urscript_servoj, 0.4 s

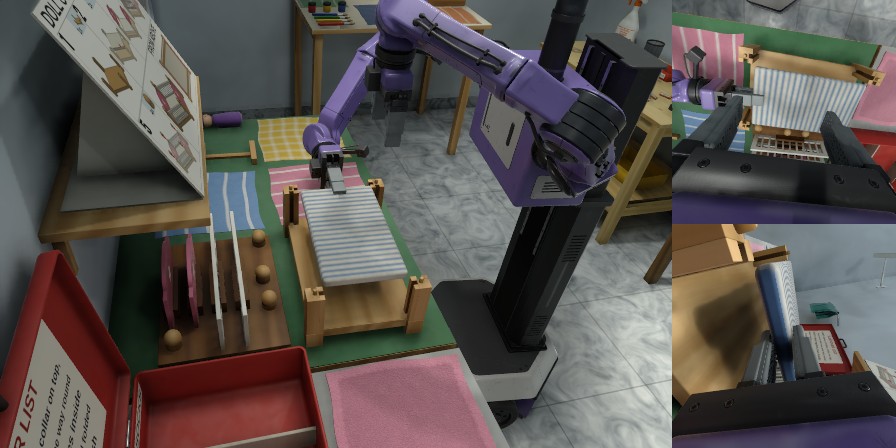R joints 116 -4 26 78 -121 74 111, 529 138 133, -9 99 -10, -1 10 100, 23. L joints 143 41 67 93 84 127 -173, 457 187 328, 0 0 -100, -7 100 0, 94. Torso joints 613. Base. Camera 675 1033 793, -12 -76 -63, -99 12 5
servoj([2.0310, -0.0646, 0.4539, 1.3625, -2.1089, 1.2910, 1.9298]) # right
rq_move(192) # right
servoj([2.4905, 0.7115, 1.1647, 1.6276, 1.4665, 2.2091, -3.0112]) # left
rq_move(0) # left
set_torso([0.613])
set_base([0.000, 0.000, 0.0000])

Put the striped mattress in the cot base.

servoj([1.9491, -0.0815, 0.4347, 1.3247, -2.1008, 1.2877, 1.8865]) # right
rq_move(210) # right
